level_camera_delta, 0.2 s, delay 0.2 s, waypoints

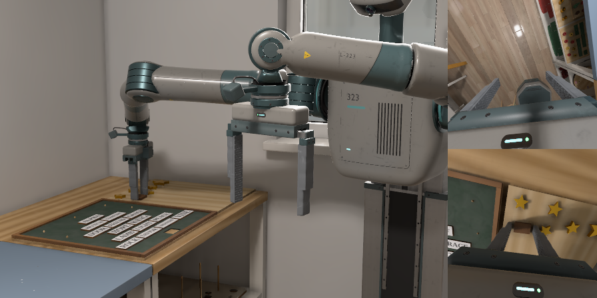R -278 548 2207, 0 100 0, 34 0 94, 58. L 76 300 1154, 0 100 0, -78 0 62, 128. Camera 572, 0 18 98, 100 0 0

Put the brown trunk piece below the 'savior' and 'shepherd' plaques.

R501500500500500500480 L501500500500499500500
